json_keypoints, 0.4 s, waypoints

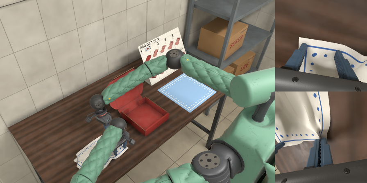R 721 248 24, -36 1 -93, 93 -3 -36, 2. L 582 279 13, 0 0 -100, -2 100 0, 59. Base. Camera -81 777 1214, 53 -51 -68, -70 -72 0
{"right": {"points": [763.9, 246.8, 135.7, 710.8, 248.6, 27.5, 731.4, 247.9, 19.6]}, "left": {"points": [581.8, 278.6, 133.0, 581.0, 318.0, 13.0, 582.6, 239.2, 13.0]}, "base": [0.0, 0.0, 0.000]}

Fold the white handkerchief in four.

{"right": {"points": [767.7, 246.3, 136.4, 716.5, 248.0, 27.1, 740.6, 247.2, 18.8]}, "left": {"points": [582.0, 278.7, 127.5, 581.1, 318.2, 7.5, 582.8, 239.4, 7.5]}}
